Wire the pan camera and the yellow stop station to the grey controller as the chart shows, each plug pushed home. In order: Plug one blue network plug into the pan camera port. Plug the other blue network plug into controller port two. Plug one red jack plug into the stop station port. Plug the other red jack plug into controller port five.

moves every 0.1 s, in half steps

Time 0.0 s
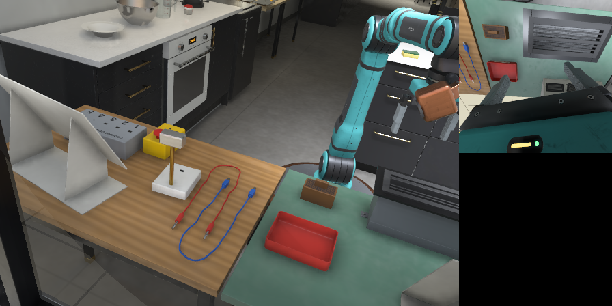C532 R629598453500600500600500491110

R499498502500500500460
R495500503498504499460
R484506506498512499460
R464518509496528501464
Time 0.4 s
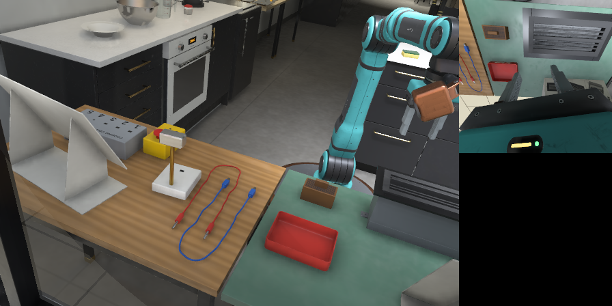C532 R628599453500600499599500487049

R443530514491544502500
R423544517489558503500
R408550521486568505500
R399554523488574507500
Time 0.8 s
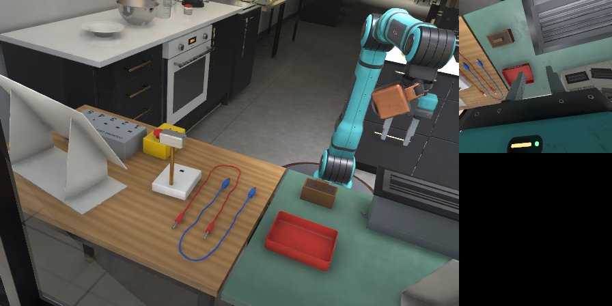C532 R615606456498600494589499455042

R396556524487578509500
R394558524489578511500
R394558524488578513500
R394556526490578514500
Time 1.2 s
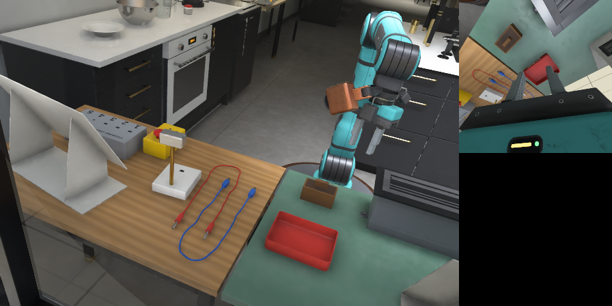C532 R597616460488599490560499420042

R393556528492578514500
R393556528494580515500
R393556528496580515500
R395556530498578516500
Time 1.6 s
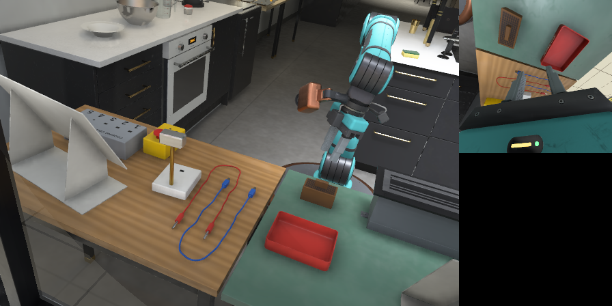C532 R580626464477597495518499402042

R395556530500578516500
R396556532502578517500
R394556532504578518500
R396556532506578516500
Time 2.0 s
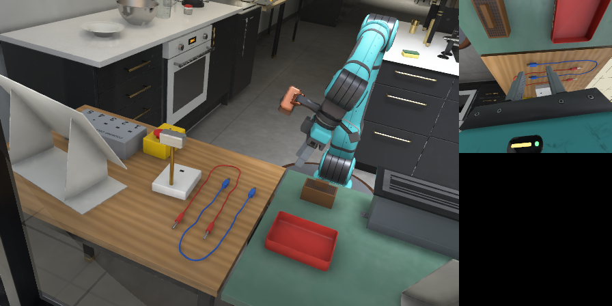C532 R562636470469595508474499404042

R398556533508578517500
R398556533509580515500
R400556534511580513500
R402556534511578511500
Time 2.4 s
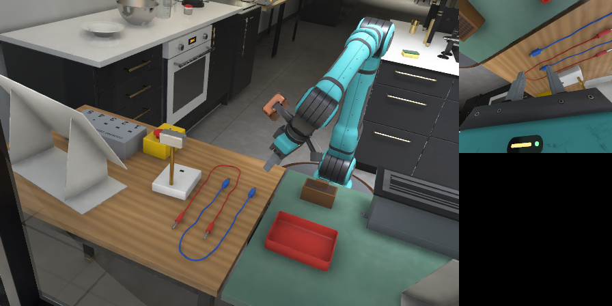C532 R545645475471592526433500425042

R403554532513578512500
R404554533514578510500
R406556533514578508500
R411554532515576506500
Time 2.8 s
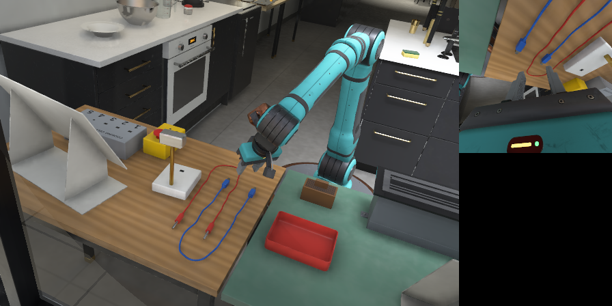C532 R531654480480588542410500457042

R418554530515572504500
R431548525514560504500
R449542522510544503500
R471530517506528502500
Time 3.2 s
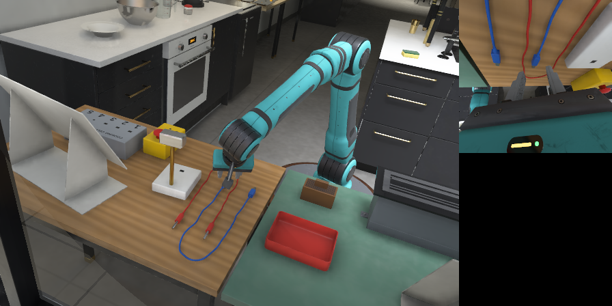C532 R517664484497584554400500495042

R486520513
R496510507
hold
hold
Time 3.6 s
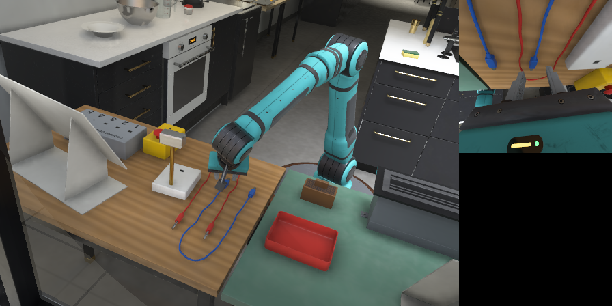C532 R516666486500584554400500499042

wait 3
R503496503
hold
R505494503
hold
hold
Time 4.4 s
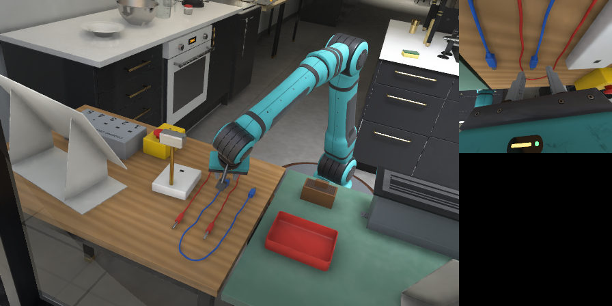C532 R517665486499584554400500499042

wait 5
R501502504502500501500
R502506507508500500500
R503516513515500500500
R504522518522502502500
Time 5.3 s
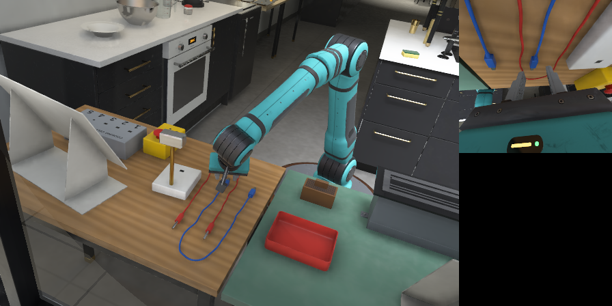C532 R517667487500582557400500499042

R505530522525502500500
R505532522525502500500
R504530518518500501500
R503524513512500501500
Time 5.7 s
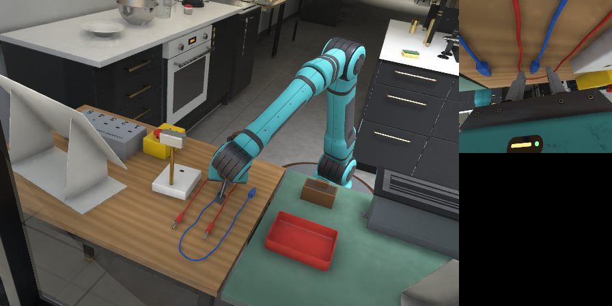C532 R517672489500574567400500500042

R502516507
hold
R502504501
hold
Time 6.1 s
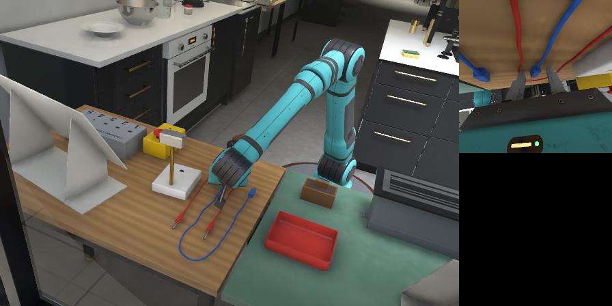C532 R517674490500572570400500500042

R501502502500500500460
R501502502500500500460
R501502502499500502460
R499502502498500501478
